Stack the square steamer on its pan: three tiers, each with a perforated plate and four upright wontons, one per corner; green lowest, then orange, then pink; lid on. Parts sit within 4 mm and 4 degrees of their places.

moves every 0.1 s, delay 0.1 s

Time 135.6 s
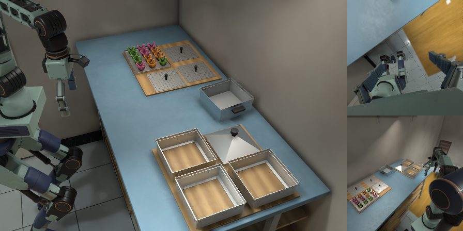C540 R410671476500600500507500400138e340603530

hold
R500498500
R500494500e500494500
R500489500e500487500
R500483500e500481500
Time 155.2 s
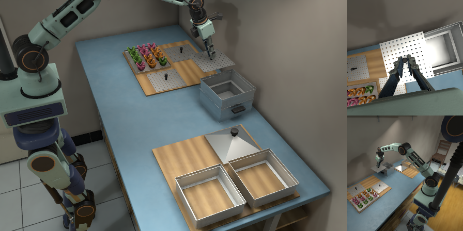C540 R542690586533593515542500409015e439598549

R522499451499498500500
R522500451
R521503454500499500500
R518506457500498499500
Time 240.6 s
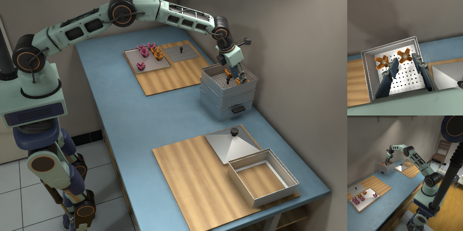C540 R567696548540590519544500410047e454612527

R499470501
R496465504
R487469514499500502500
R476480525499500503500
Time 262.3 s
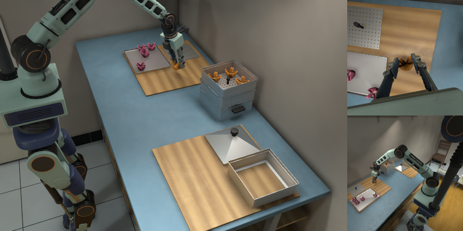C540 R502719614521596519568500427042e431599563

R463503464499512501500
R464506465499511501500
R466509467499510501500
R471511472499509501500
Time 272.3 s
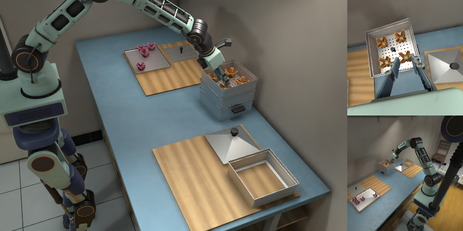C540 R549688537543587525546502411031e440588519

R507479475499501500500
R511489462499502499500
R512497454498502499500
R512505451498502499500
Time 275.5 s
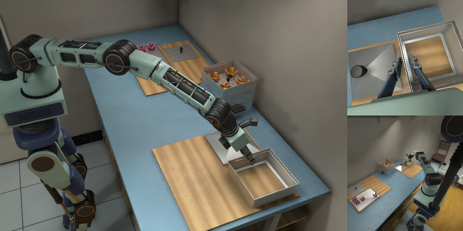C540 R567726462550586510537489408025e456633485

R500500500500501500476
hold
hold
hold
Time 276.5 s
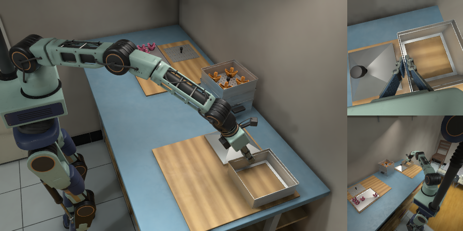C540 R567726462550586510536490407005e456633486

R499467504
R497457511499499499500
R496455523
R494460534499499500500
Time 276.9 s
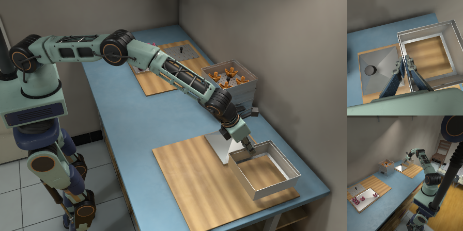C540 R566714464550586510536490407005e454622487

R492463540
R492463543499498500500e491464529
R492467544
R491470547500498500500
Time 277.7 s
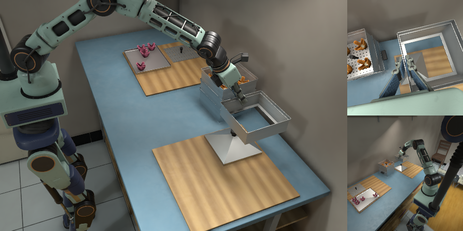C540 R560685501550586511538490408005e444593510

R491476548500498500500
R491478550
R490486551
R490493553499498500500
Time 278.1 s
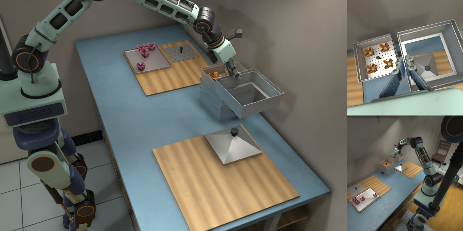C540 R557675522549586512541490409005e439586521

R490498555
R490499554500498499500
R489499553500498499500e491499528
R489499554
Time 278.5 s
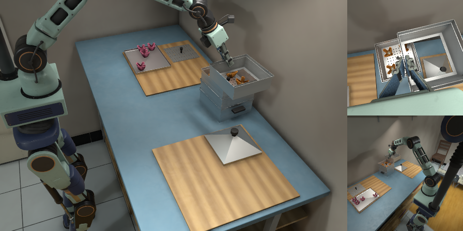C540 R553673546549586513542490410005e435584532

R490502552499499500500
R491506546499498499500
R494510533
R497512517
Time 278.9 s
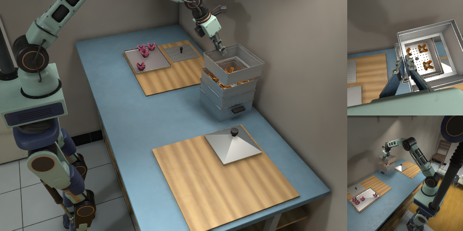C540 R549674569549586514544489411005e432586544

R499507506
R499502501
hold
hold
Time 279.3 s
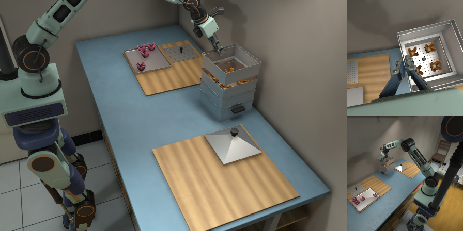C540 R548678573549586514545489411005e432587546

hold
R500505499499501500500
R500511499
R500514500
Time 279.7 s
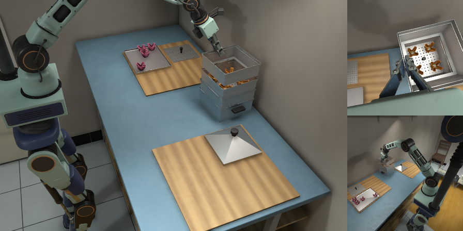C540 R548680573548586514544489411005e432588546

R500511500
R500507500
R500504500
hold
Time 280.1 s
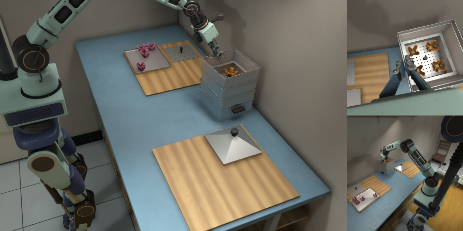C540 R548684573549586514544489411005e434590547

hold
hold
R499500500500500500513
hold
hold
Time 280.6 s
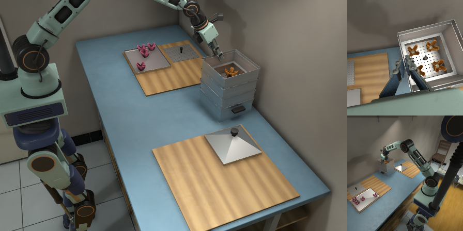C540 R548684573549586514544489411011e434590547

hold
hold
hold
R500493500
R500483500500500500511
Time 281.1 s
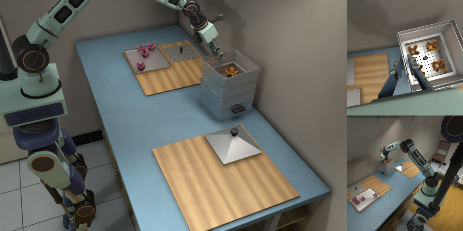C540 R548684573549586514544489411019e434590547

R500471500
R499464503
R494468514
R489480526501499501500
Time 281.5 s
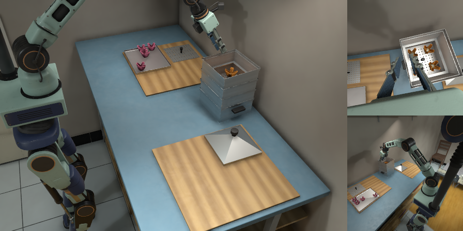C540 R548671574549586514544489411030e431586546

R485496538501498501500
R482511545501497500500
R480520548502497500500
R480524546502498500500
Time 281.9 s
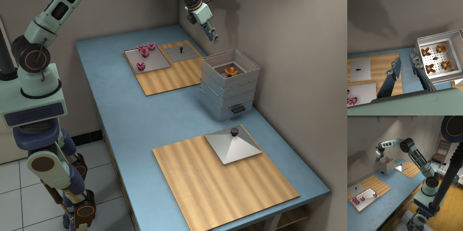C540 R541671591548586517547491412030e427586552

R481525545502498500500e493511524
R481526547502497500500
R482526547502497500500
R482525545502498500500
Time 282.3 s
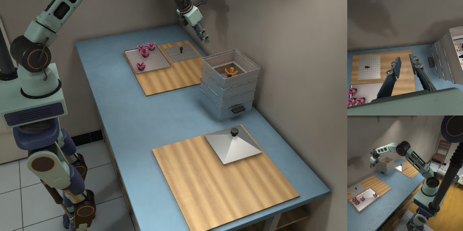C540 R533683612547586521550493414030e424590561

R481525545502498500500
R481525545502497500500
R481525546502497500500
R481525545502497500500
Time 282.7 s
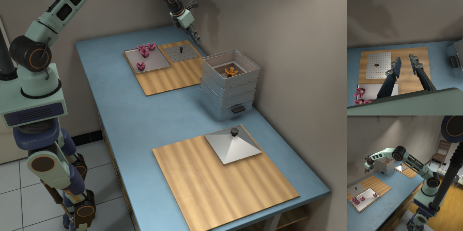C540 R525694631546585525553496415030e423598571

R482525544
R481526546502498500500
R481526547502497500500
R482525544502497500500
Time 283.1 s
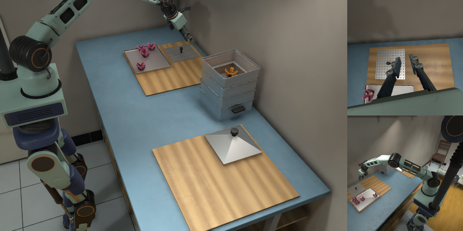C540 R517705652545585528556497417030e421610581

R483525541502498500500
R484526537502498500500
R490523526
R496517513
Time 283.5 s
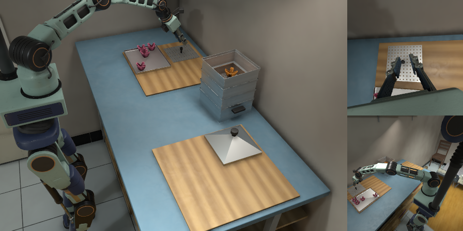C540 R509716669544585531559499419030e419626588

R499509505
R500503501501499500500
hold
hold
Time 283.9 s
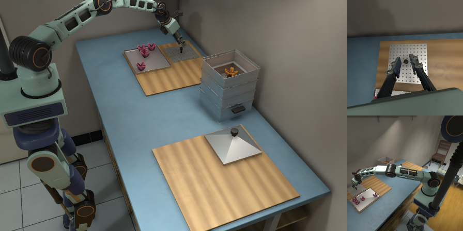C540 R509720671544584532559499419030e420632589

R500499500
hold
hold
hold
R499505501
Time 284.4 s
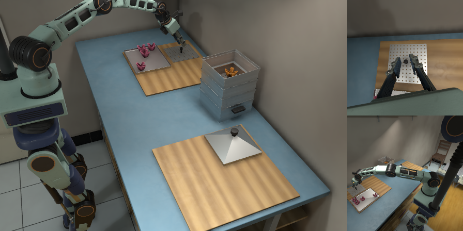C540 R509720671544584532559500420030e420632589

R498510502501500499500
R499514501
R500515500500500500500
R501514500
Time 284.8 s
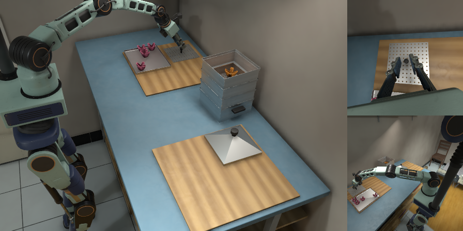C540 R508724671544584532559500420030e419633590

R500511500
R499507500
R500504500
hold
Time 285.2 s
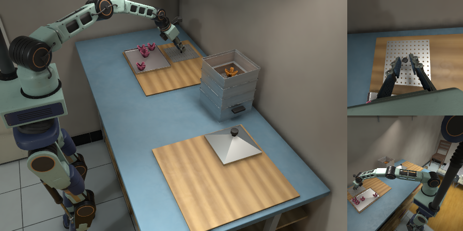C540 R508728671544584532559500420030e420637590

hold
R500499500500500500470
hold
R500500500
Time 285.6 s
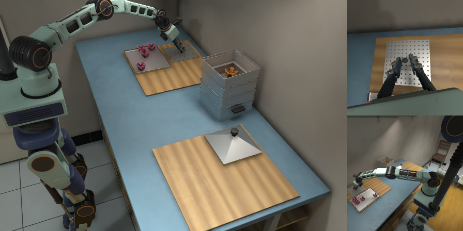C540 R508728671544584532559500420024e420638590

hold
hold
hold
R500493500
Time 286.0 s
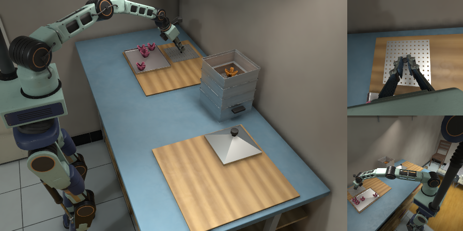C540 R508728671544584532559500420015e420638590

R500484500
R501470497
R503461490
R508461478
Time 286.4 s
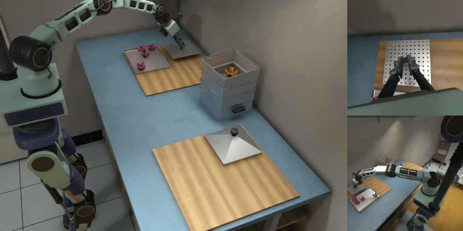C540 R509720670544584532559500420015e419632589

R514465466500499500500
R517469461e506459480
R517469459500499501500e506463477
R516471459499499501500e508467475
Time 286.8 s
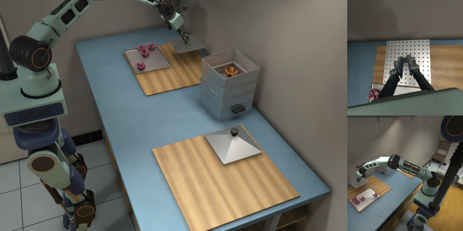C540 R515705656544583533560500420015e420613583

R517471458499499500500e508469473
R517471460
R518470459500499500500
R517470460
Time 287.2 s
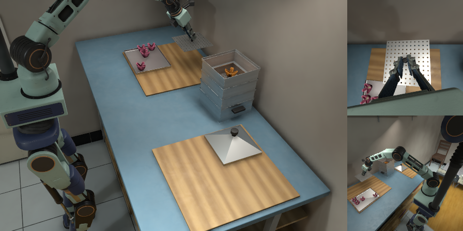C540 R522692638543584534561500421015e424599571

R517471459500499501500
R517471459
R517471460499499500500
R518470460
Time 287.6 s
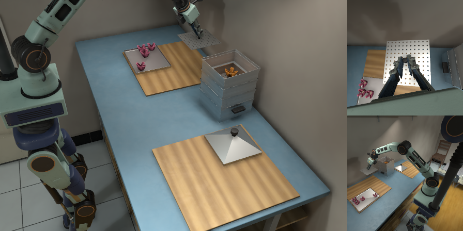C540 R530679619542584534562500422015e427590558

R518470458500499500500
R518472458
R518474458500499500500
R519482456
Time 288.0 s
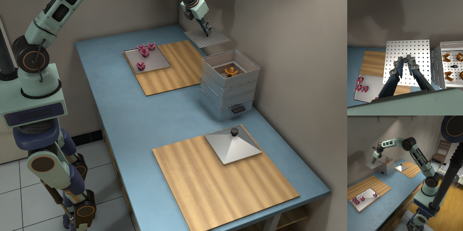C540 R537666601542584535564500423015e428584546

R519491453500499500500
R521497452
R521498451500499500500
R521501451500499500500
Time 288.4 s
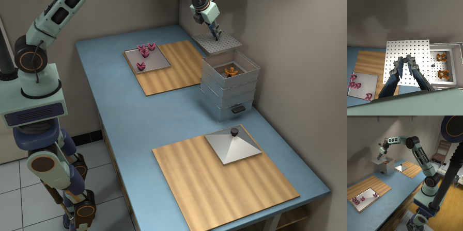C540 R546663580541584535565500424015e432583535

R521502451500499500500e514509480
R520505454500499500500
R517509459
R512512471500499499500
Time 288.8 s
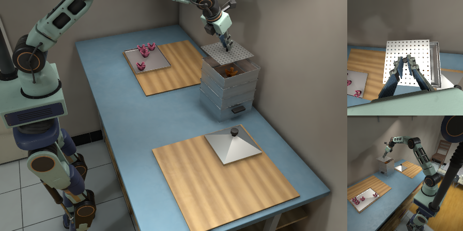C540 R554664559540584536566500425015e439587526

R506512486
R502507495
R500503499
hold
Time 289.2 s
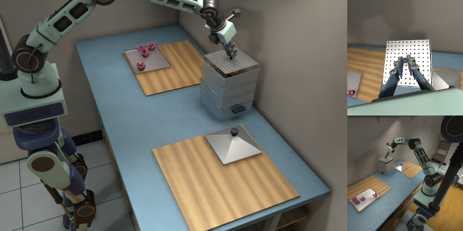C540 R557669553541584537567500426015e442590521

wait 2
R500505500
R500511500500501501500
R500512500
R500509500
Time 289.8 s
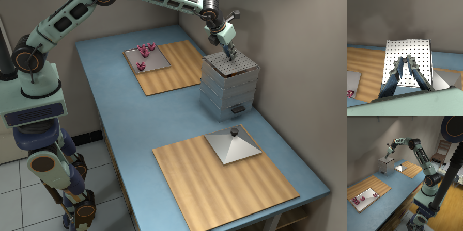C540 R556671553540584536566500425015e443591522

R500507499
R500510499
R500518500
R500525500
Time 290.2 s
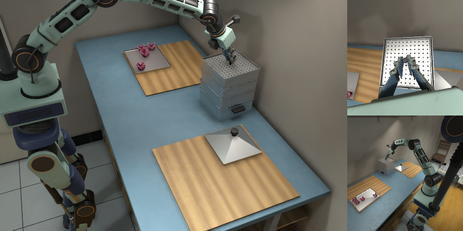C540 R557675553540584536566501425015e443592521

R500523500
R500517500
R499511500
R499507501
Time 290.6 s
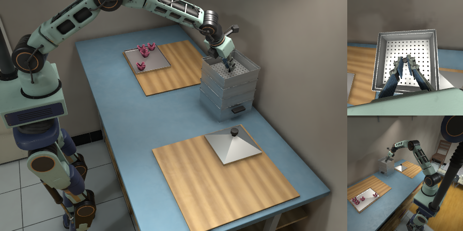C540 R557685553540584536566501425015e446595521

hold
R500500500
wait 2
R500500500500500500510
hold
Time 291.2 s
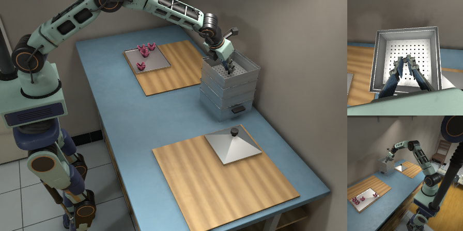C540 R556687553540584536566501425015e446596521

hold
hold
hold
hold
R500493500
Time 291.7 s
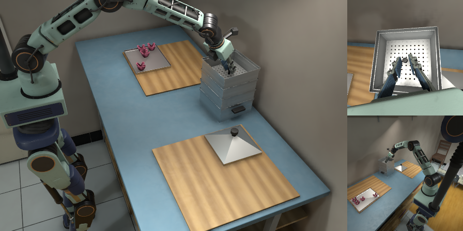C540 R556687553540584536566500425025e446596521

R500484500
R500472500
R499466501500500500527
R496463505
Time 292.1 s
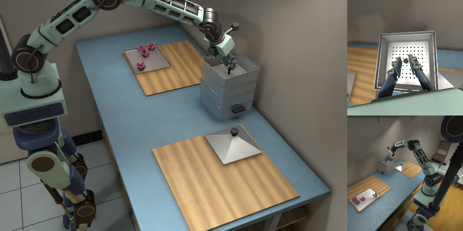C540 R557680553540584536566500425025e444594521

R491467511499501501500
R482479523499503501500
R473490536500505501500
R469497540500506501500
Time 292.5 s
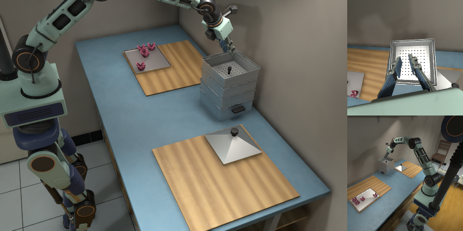C540 R552666559541584535565500424025e438587525

R468499541499506501500
R467502542499506501500
R468504542499506501500e476489529
R468510541499506501500
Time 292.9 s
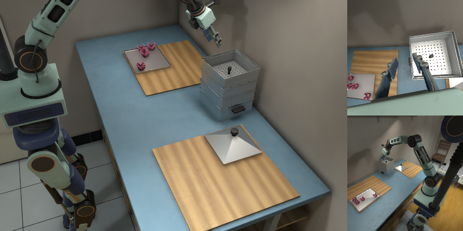C540 R539666577543585531557501418052e427578535

R469516541500506501500
R471519539500505502500
R470520539499505502500
R469521540499506501500
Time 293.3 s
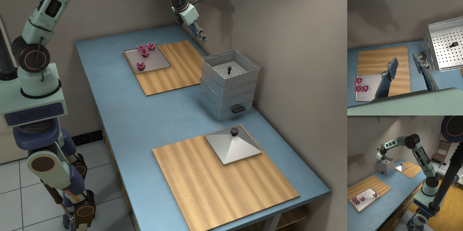C540 R526672595544586526550501413052e419577547

R469521540500506501500
R471521538500505501500
R470521539499505501500
R470520539499506501500
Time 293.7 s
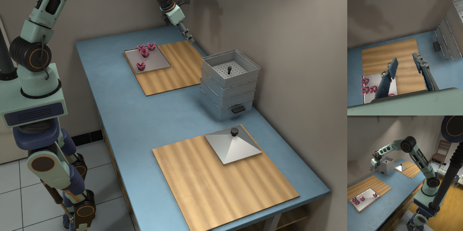C540 R513681612545587522542501409052e411579560

R469520540499506501500
R470521539499505501500
R470521539500505501500
R471520538500506501500e476524531
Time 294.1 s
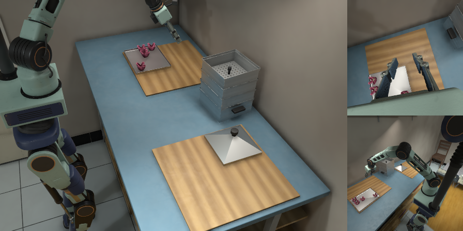C540 R499690630545588517534500406052e403587575

R470520539500506501500
R469520540499505500500
R470520539499505500500
R471520538500505501500
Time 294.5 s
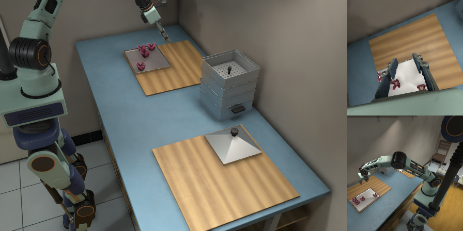C540 R486698647546588512526500403052e393598588

R471520538500506501500
R470520539500506501500
R470521539500505500500
R473522537500505500500
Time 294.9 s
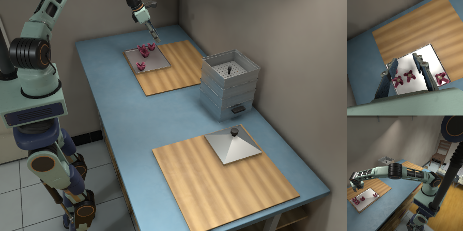C540 R474707664545589508517499402052e387613597

R476522533500504501500
R484520523501503501500
R492516511
R497509504
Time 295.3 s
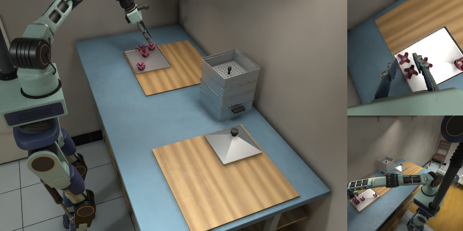C540 R463716678545589504511499401052e388631602

hold
R500500501500500500500
hold
hold
